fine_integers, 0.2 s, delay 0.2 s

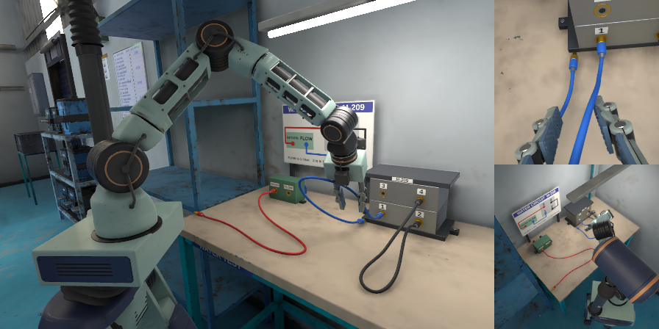R 579 244 116, 22 45 -87, 90 -44 0, 41. Camera 382 -559 426, -12 97 -22, 99 11 -6
57936,24428,11557,-23718,-14804,-6383,4111

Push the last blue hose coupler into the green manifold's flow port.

58721,22993,11115,-25001,-13101,-6692,4617
